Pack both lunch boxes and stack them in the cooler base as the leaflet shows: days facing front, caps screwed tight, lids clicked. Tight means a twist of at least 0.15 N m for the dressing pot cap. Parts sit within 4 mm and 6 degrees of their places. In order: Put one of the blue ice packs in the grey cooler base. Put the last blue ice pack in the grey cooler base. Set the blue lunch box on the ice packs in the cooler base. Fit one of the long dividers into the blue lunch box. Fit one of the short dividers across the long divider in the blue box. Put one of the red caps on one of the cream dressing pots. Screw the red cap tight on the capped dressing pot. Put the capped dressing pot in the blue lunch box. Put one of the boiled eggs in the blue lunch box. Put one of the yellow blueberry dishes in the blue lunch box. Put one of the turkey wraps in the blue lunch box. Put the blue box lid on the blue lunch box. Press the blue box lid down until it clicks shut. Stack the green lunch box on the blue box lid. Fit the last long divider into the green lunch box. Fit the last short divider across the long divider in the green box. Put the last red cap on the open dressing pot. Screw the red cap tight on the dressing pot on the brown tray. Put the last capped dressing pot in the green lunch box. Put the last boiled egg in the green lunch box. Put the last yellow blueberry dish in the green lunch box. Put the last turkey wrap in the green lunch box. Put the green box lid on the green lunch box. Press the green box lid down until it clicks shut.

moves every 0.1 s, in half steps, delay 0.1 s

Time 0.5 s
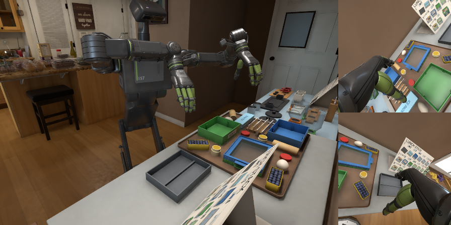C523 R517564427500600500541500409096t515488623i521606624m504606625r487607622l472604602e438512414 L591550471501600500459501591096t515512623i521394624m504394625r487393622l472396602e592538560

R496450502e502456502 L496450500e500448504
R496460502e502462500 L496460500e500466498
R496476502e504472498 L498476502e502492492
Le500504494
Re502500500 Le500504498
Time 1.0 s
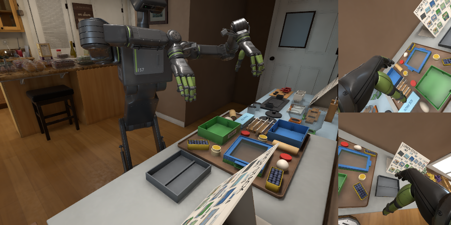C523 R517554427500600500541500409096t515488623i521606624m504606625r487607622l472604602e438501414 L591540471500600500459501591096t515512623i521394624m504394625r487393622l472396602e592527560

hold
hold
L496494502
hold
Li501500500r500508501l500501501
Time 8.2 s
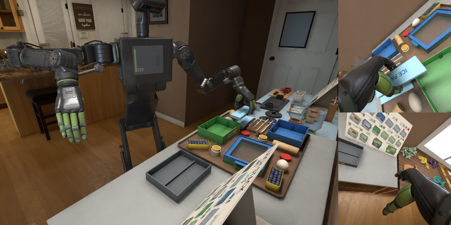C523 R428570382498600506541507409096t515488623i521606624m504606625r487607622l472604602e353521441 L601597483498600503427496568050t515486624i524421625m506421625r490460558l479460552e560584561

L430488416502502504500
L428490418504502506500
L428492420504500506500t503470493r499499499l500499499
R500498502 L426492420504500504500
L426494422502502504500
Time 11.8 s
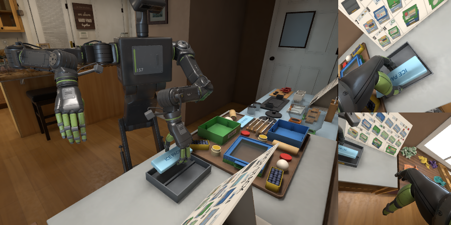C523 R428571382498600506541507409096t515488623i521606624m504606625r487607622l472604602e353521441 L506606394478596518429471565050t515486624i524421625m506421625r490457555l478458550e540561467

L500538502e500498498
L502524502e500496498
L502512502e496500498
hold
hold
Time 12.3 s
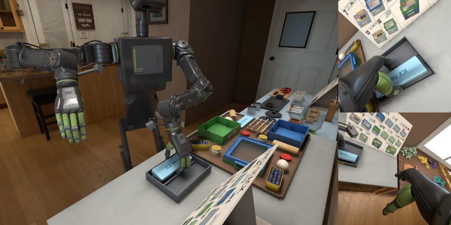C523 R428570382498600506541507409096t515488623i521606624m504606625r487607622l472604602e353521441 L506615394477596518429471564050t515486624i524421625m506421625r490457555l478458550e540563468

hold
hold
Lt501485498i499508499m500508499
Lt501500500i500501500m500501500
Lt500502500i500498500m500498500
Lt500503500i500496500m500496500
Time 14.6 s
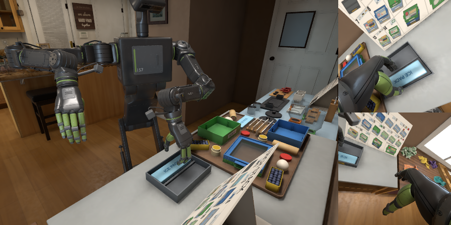C523 R428571382498600506541507409096t515488623i521606624m504606625r487607622l472604602e353521441 L506605395477596518429471564057t515490624i524417625m506417625r490459565l478460558e541559466

L512496510t500505500i500495500m500495500r500501501
L531492523
L553488540498500498500t500504500l500501501
L572484554496500496500e573506540
L582482560496500496500e581500548
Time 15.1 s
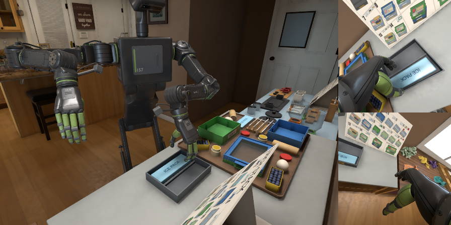C523 R428571382498600506541507409096t515488623i521606624m504606625r487607622l472604602e353521441 L514604400478596517429473564066t515494624i524413625m506413625r490460566l479460559e548561470

L586482565498502496500
L584484564498502496500
L584486564498500496500
L584488564496500496500
L582490568496500496500
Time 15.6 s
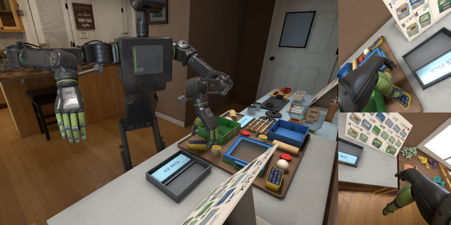C523 R428571382498600506541507409096t515488623i521606624m504606625r487607622l472604602e353521441 L537600418483598514428478566066t515494624i524413625m506413625r490460566l478461559e570561487

L582490570498500496500e562482582
L582492570498500496500e558476586
L582492570496500496500e549476591
L580494572496500496500e543472597
L578496574496500494500
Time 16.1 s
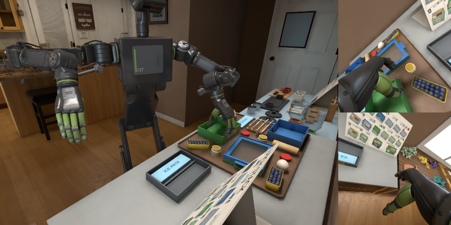C523 R428571382498600506541507409096t515488623i521606624m504606625r487607622l472604602e353521441 L560598437487599510427484567066t515494624i524413625m506413625r490460566l478461559e586557511

L576496576496500494500
L576498578
L574498578498500496500
L572500580496500496500
L570502582496500496500
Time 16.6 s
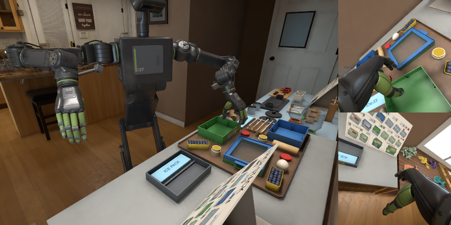C523 R429570382498600506541507409096t515488623i521606624m504606625r487607622l472604602e353521441 L580597458492599507427489567066t515494624i524413625m506413625r490460566l478461559e593545540

L570502582496500496500
L568504582496500496500
L568506584496500494500
L566506586496500494500
L564510586496500496500e471426551
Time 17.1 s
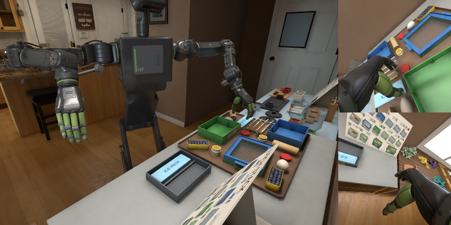C523 R429570382498600506541507409096t515488623i521606624m504606625r487607622l472604602e353521441 L599599480497600504427495568066t515494624i524413625m506413625r490460566l478461559e590522564

L564514584496500496500
L556522574496500496500
L540534555
L523536533498500498500
L510530514
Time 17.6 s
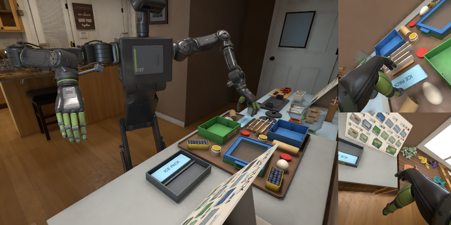C523 R429570382498600506541507409096t515488623i521606624m504606625r487607622l472604602e353521441 L614606499499600501426499568066t515494624i524413625m506413625r490460566l478461559e584508572

L502518504
hold
hold
L498498500
hold
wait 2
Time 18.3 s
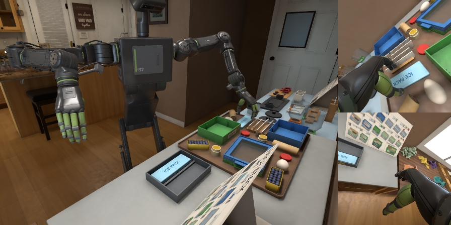C523 R429570382498600506541507409096t515488623i521606624m504606625r487607622l472604602e353521441 L614609500500600500427500568066t515494624i524413625m506413625r490460566l478461559e585511572

L498500500
hold
L498498500
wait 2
Lt500494500i500506500m500506500
Lt500488500i500512500m500512500
Lt500488500i500512500m500512500
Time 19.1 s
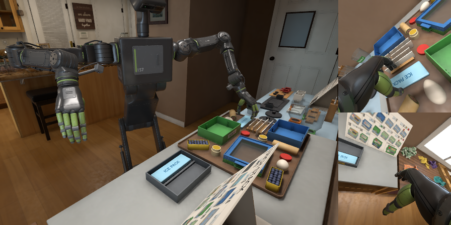C523 R429570382498600506541507409096t515488623i521606624m504606625r487607622l472604602e353521441 L614609500500600500427500568060t515491625i524416625m506416625r490460566l478461559e585511572

Lt500489500i500512500m500512500
Lt500490500i500512500m500512500
Lt500490500i500511500m500510500
Lt500491500i500505500
Lt500496500i500503500
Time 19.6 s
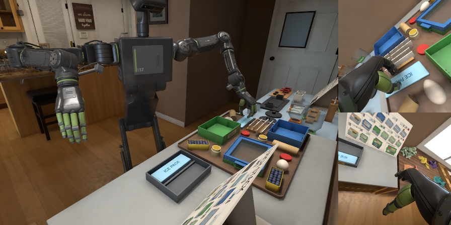C523 R429570382498600506541507409096t515488623i521606624m504606625r487607622l472604602e353521441 L614609500500600500427500568024t515474625i524435625m506435626r490460566l478461559e585511572

Lt500499499m500502499
Lt501494498i499504499m500504499r500500499l501500499
Lt500499500i500501500m500501500r500500501l501500500
L496502502i500499500m500499500r500500501
L494504504498500500500l500500501
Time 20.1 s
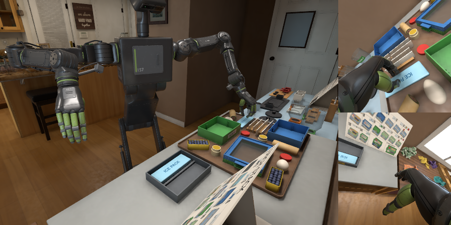C523 R429570382498600506541507409096t515488623i521606624m504606625r487607622l472604602e353521441 L614610500500600500427500568016t515469624i524438625m506438625r490460566l479461559e585511572

L496504502m500499500
hold
L498498500r500500499
hold
L500500502
L500516502
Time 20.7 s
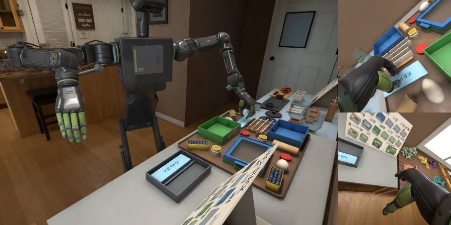C523 R429570382498600506541507409096t515488623i521606624m504606625r487607622l472604602e353521441 L614610500500600499426500568019t515470624i524436625m506437625r490460566l479461560e585511572

L498530500
L498526500
L500518500
hold
L498504502
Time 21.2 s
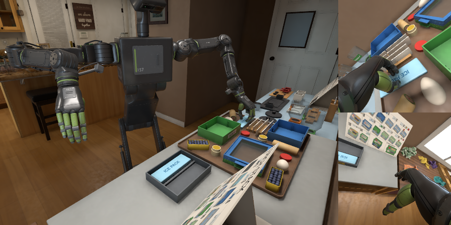C523 R429570382498600506541507409096t515488623i521606624m504606625r487607622l472604602e353521441 L614616500500600499426501568019t515471624i524436625m506437625r490460566l479461560e586515571

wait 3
L500508502t501499500
L500514502
L500500500
hold
hold
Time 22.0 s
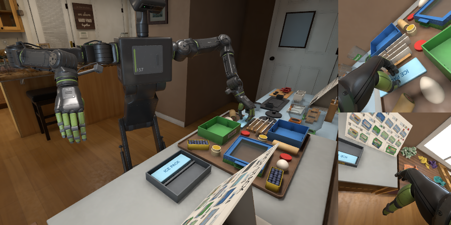C523 R428570382498600506541507409096t515488623i521606624m504606625r487607622l472604602e353521441 L613616500500600500426500568018t515469624i524436625m506437625r490460566l479461560e587515570

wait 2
Lt499500500
hold
L498502502
L498504502
L496504502
L494504502
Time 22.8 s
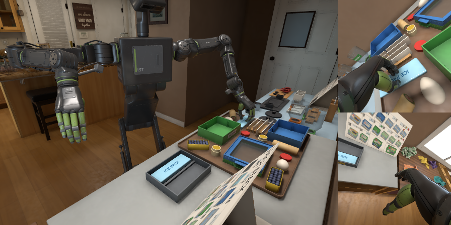C523 R428570382498600506541507409096t515488623i521606624m504606625r487607622l472604602e353521441 L613616500500600499427501568018t515469624i524436625m506437625r490460566l479461560e587515570

L488504502
L482504499
L478504499500502498500t501503501
L478504501t502503501
L482504501i500501500
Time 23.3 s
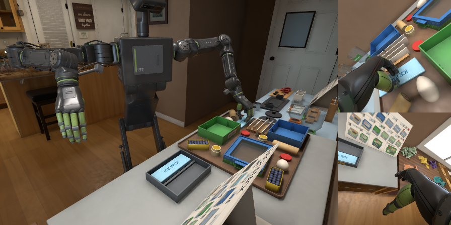C523 R429570382498600506541507409096t515488623i521606624m504606625r487607622l472604602e353521441 L611616500501600499427501568016t513467624i524436625m506437625r490460566l479461560e586515571

L488504502t503505501
hold
Lt503506501
L496498500
L496492500t503506502
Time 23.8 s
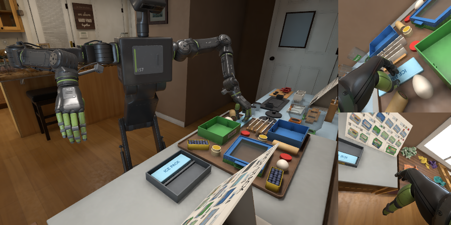C523 R428570382498600506541507409096t515488623i521606624m504606625r487607622l472604602e353521441 L609616500502600499427502568016t514468624i524437625m506437625r490460566l479461560e586515571

L498474502
L498458502t499499500i500499500
L498458502t498497499
L500466500t498497499
L500480500
